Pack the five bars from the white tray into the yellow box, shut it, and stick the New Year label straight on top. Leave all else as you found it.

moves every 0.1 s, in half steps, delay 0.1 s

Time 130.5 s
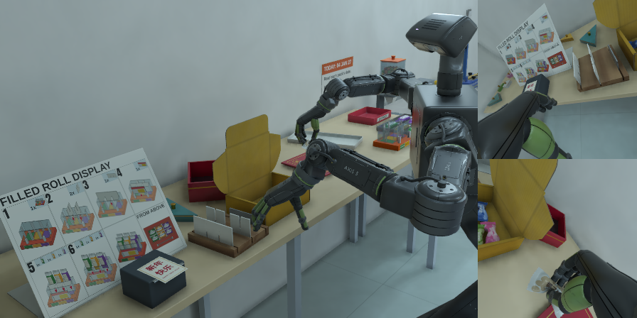C520 R555654693500600500403500523011t517533625i521559625m504559626r488559622l473561610e648608721 L516653533500600500597500476096t515512623i521394624m504394625r487393622l472396602e585613464

B501507495
B501508495
B501509495
B502509494
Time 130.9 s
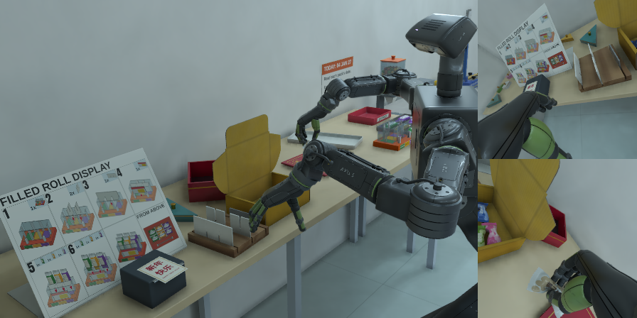C520 R555653691500600500403500525011t517533625i521559625m504559626r488559622l473561610e648608718 L514654532500600500597500475096t515512623i521394624m504394625r487393622l472396602e582613462

B502510493
B501510492
B501510492
B501510493
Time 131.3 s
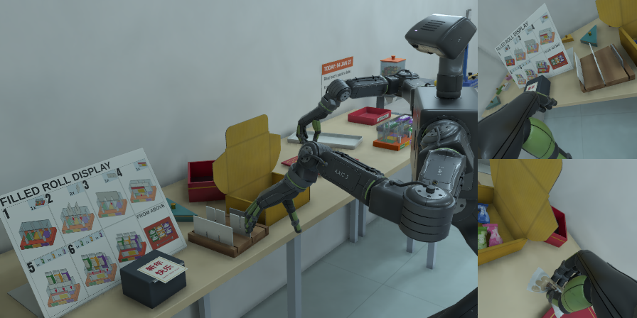C520 R556653689500600500404500527011t517533625i521559625m504559626r488559622l473561610e650608714 L511654531500600500596500472096t515512623i521394624m504394625r487393622l472396602e577613459

B502510494
B502510494
B501509494
B501507494
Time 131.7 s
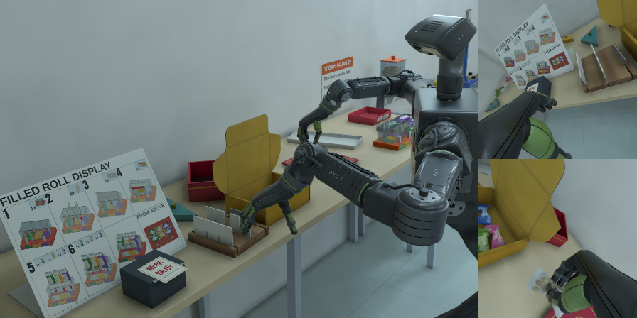C520 R556653687500600500404500529011t517533625i521559625m504559626r488559622l473561610e650608711 L508654529500600500596500471096t515512623i521394624m504394625r487393622l472396602e574613457

B501506495
B501505496
B500504497
B500503498
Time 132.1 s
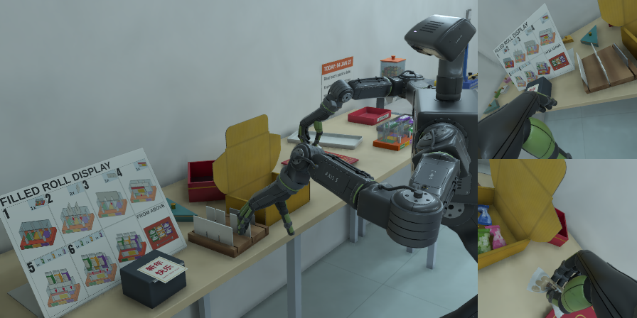C520 R557653685500600500405500530011t517533625i521559625m504559626r488559622l473561610e651608708 L507654529500600500595500470096t515512623i521394624m504394625r487393622l472396602e571613456

hold
hold
B501501499
B501503498
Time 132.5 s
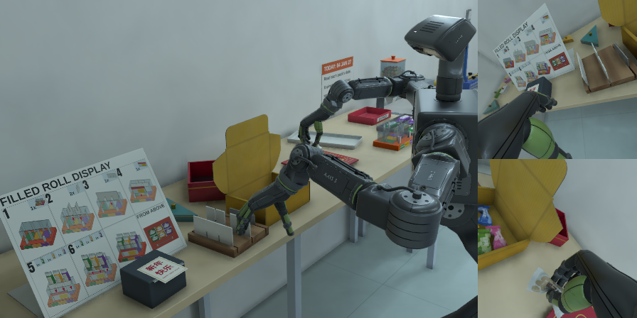C520 R557653685500600500405500530011t517533625i521559625m504559626r488559622l473561610e651608707 L506654529500600500595500469096t515512623i521394624m504394625r487393622l472396602e570613455

B501505496
B501507495
B501508495
B501509494
